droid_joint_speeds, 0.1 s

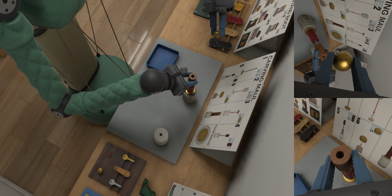R joints 10 14 -15 123 -140 80 -20, 690 -70 218, 49 61 -63, 78 -63 0, 31. L joints 46 44 -47 122 -115 68 124, 716 79 350, 37 -60 -71, 75 -25 61, 31. Torso joints 858. Camera 808 -527 1213, -23 29 -93, 89 45 -8

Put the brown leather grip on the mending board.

[0.21, -0.02, 0.03, 0.14, 0.05, 0.29, 0.19, 1.00, 0.00, 0.00, 0.00, 0.00, 0.00, 0.00, 0.00, 1.00, 0.004]
